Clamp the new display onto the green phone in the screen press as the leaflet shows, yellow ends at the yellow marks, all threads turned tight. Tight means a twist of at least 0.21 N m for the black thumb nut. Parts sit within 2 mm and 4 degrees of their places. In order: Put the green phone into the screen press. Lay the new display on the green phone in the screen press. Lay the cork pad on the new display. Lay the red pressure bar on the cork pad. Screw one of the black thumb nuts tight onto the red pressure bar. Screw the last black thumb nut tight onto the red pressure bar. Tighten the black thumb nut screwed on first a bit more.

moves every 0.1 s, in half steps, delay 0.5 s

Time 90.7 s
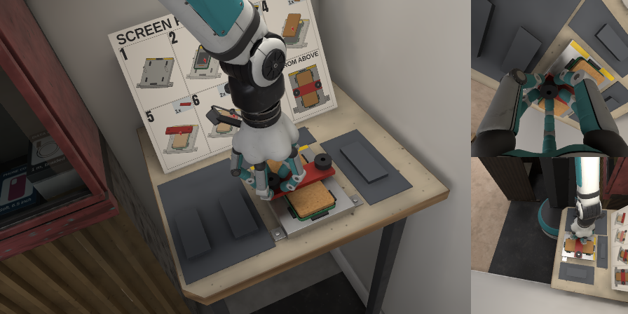C546 R492631362500600500597500525035t500474646i524492646m515521646r485521646l475492647e449484322

R497498497500394500500
R497498497500392500500
R499496498500392500500
R500496497500394500500
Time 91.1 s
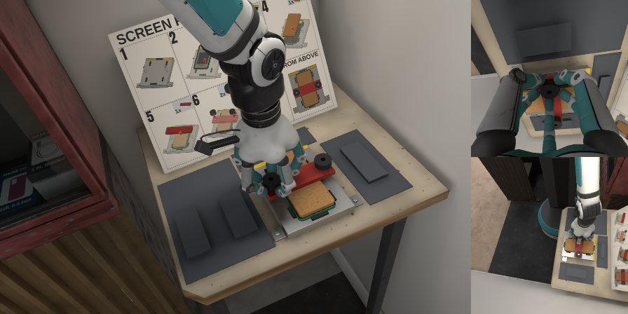C546 R492631362500600500550500586035t500474646i524492646m515521646r485521646l475492647e449484322

R500498497500394500500
R499498498500392500500
R499498498500392500500
R497498497500394500500
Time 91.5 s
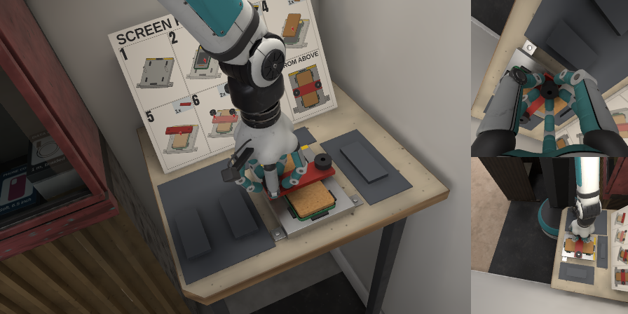C546 R492631362500600500474500597035t500474646i524492646m515521646r485521646l475492647e449484322

R497498497500394500500
R499498498500392500500t500502500i498501500m499499500r501499500l503501499
R500496497502392499500t500505500i496501500m498497500r502497500l505502499
R499498496502406499500l505502500
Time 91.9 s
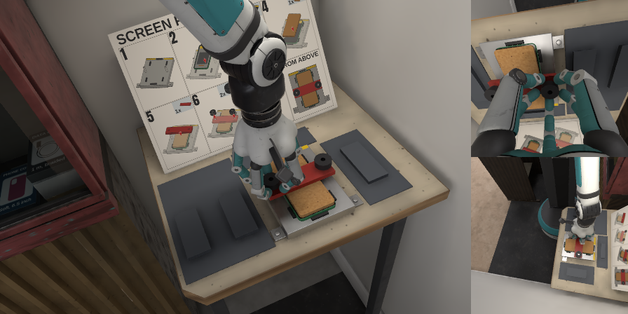C546 R492631362500600500409500540035t500474646i524492646m515521646r485521646l475492647e449484322

R497498497500446500500t500505500i496501500m498497500r502497500l504501500
R499498498i496501500m501500500r503497500l499500500
R499498498500498500500t500503498i496501498m497496498r503496498l505503497
Rt500507496i490503494m494490494r506492495l511505494
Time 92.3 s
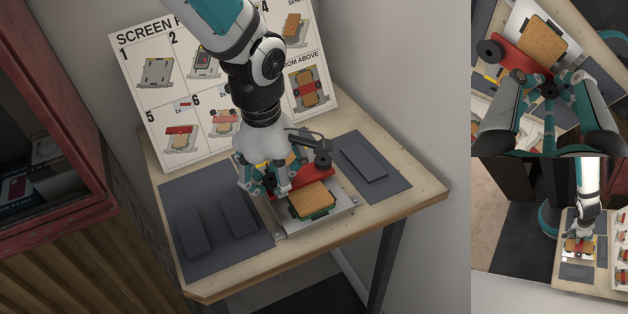C546 R492630362500600500404500472033t500476646i523493646m514520646r485520646l477493646e449484322

R497498497500514500500t500508495i488504493m492488493r507490493l513505493
R497498497500552500500t500508496
R499496498500588500500m492490494l512505494
R500496497500606500500t500509496i487504494m491490494r507490494l513505494
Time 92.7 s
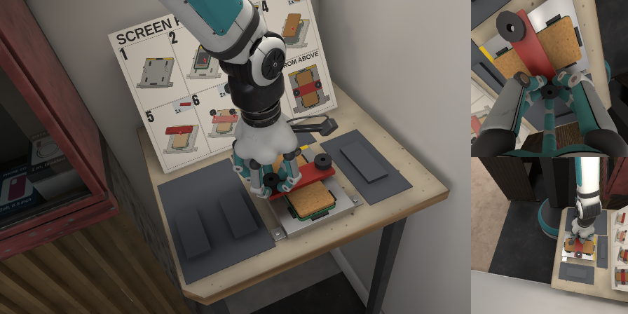C546 R492630362500600500413500450028t500479647i520494647m514519646r487518647l479493646e449484322

R499496498502608499500t500511494i485505491m489487491r508488492l515506491
R499496498502608499500t500512494i483506490m488486490r510486491l517507490
R499496498500606500500
R499496498500606500500r509486491
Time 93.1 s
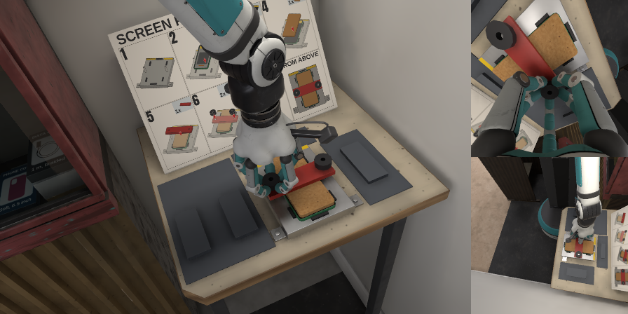C546 R492631362500600500401500483026t500480646i520493646m513517646r488517645l481493646e449484322

R499496498500608500500i483505490m487486490
R499496498502608499500
R499496498502608499500
R499496498501608502500
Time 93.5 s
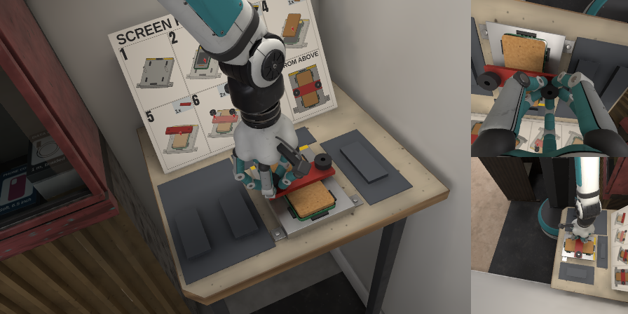C546 R492631362500600500419500558025t500480646i519494646m513517646r488517645l481493646e449484322

R500496500501608502500
R500496500500606500500
R500496500502606499500
R502496499502608499500
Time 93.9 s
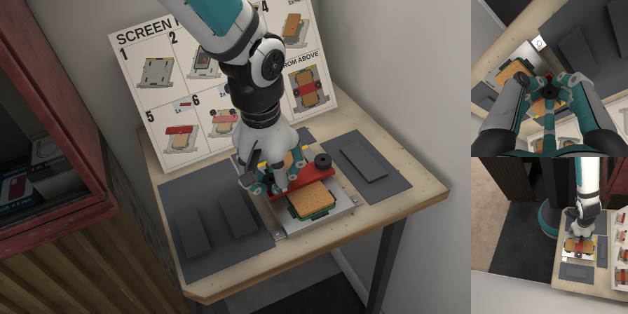C546 R492631361501600500485500599025t500480646i519494645m513517645r488517645l481493646e449484322

R502496499500608500500
R502496499500608500500
R502496499502608499500
R500496497502608499500
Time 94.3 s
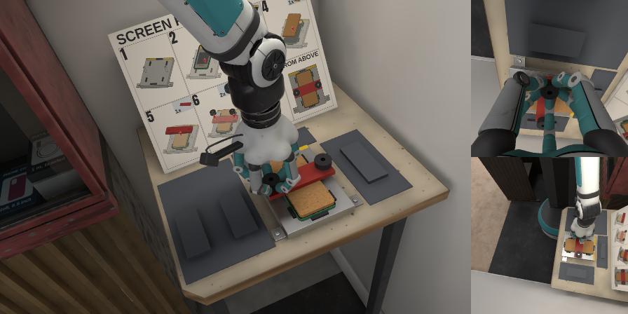C546 R491631361500600500559500580025t500480646i519494645m513517645r488517645l481493646e449484322

R500496497502606499500
R500496497500606500500
R500496497500608500500m487487491l516508491
R500496497502608499500
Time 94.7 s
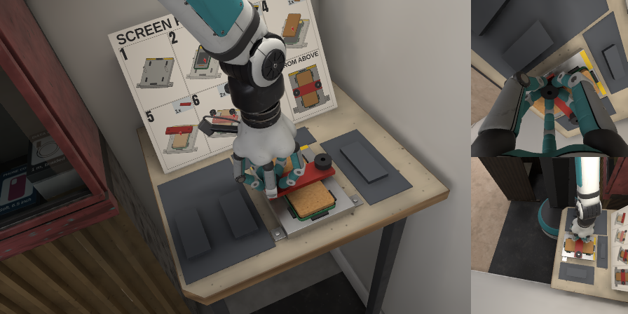C546 R491631362500600500599500514025t500480646i519494645m513517645r488517645l481493646e449484322

R500496497502608499500
R500496497500608500500
R500496497500608500500
R500496497500606500500
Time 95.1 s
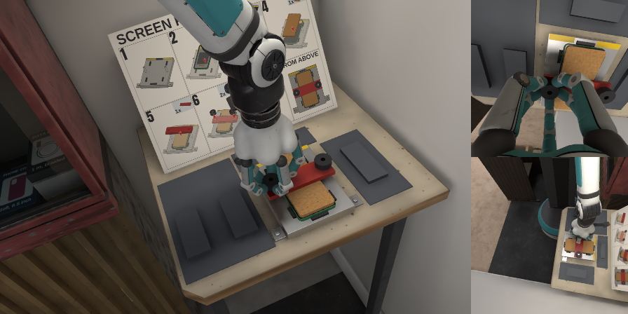C546 R491631362500600500579500439025t500480646i519494645m513517645r488517645l481493646e449484322

R499496496500606500500
R499496496500604500500t500510495i486504492m489489492r509488492l514507492
R499496496499572498500t500504498i494502497m495495497r504495497l506503497
R497496497499530498500t500499500i501500500m500500501r499500500l500500501
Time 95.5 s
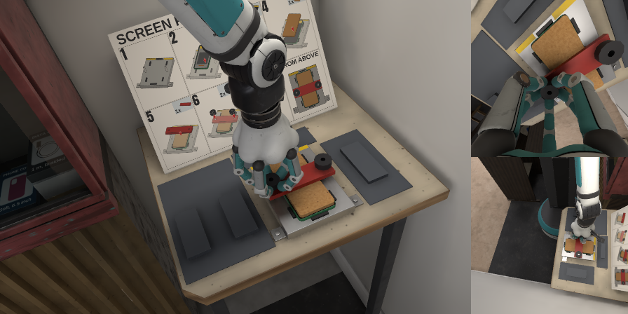C546 R492631362500600500512500401025t500480646i519494645m512517646r487517645l481493646e449484322

Rm501500500l499500500
Rm500501500r500501500
Rt500500499i500500499m500501499l499500499
Rt500498499i502499499m501502499r499502499l498500499
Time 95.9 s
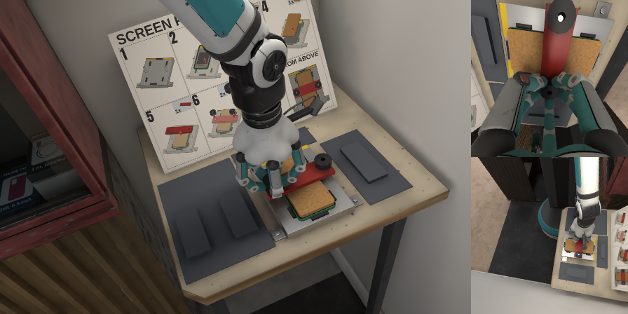C546 R492631362500600500446500416026t500480646i519494645m512518646r487517646l480493646e449484322

Rm501502499
Rt500498500i502499500
Rt500498501m500501501r499501501l498500501
R500498497502498499500t500498501i502499501m501501501r499501501
R500498497500466500500t500498501r499501501
R499498498500422500500l499500500
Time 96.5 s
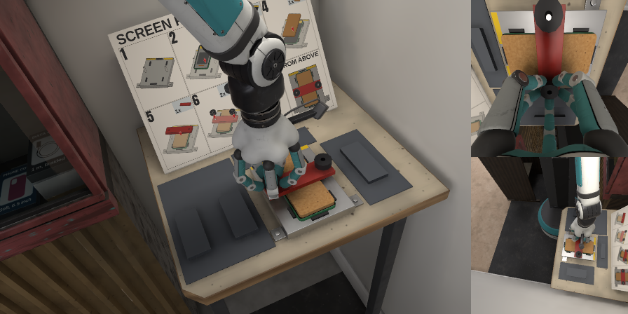C546 R492631362500600499444500417031t500477645i522493645m514520646r486519645l478492646e449484322

R499498498500398500500i501500501
R499498498500394500500
R499498496500394500500
R499498496501392502500r500501500
